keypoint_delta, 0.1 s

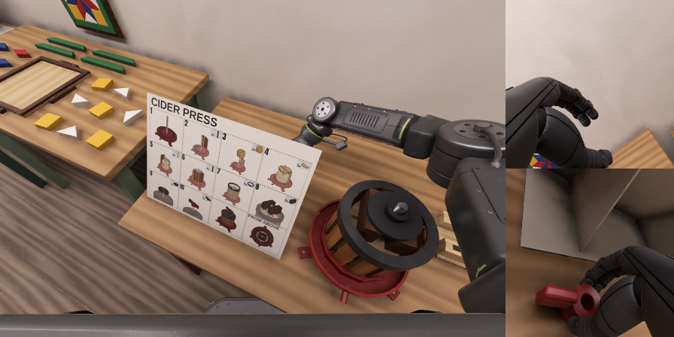R 122 558 393, 0 100 1, -88 0 -47, 32, tips 13 17 104, 20 60 105, 5 61 105, -8 34 53, -17 33 48. L -405 163 320, 26 79 56, -33 62 -71, 36, tips 12 -15 105, 19 -63 106, 6 -63 106, -8 -34 56, -18 -33 50. Base. Head 0 54. Camera 583, 0 82 58, 100 0 0

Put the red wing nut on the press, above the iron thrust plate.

R500500500487499493513499507t500515497i499492498m500491498r500500498l500500498 L500500500498503497501497503t500500500m500500500r500500500l500500500 B500500500
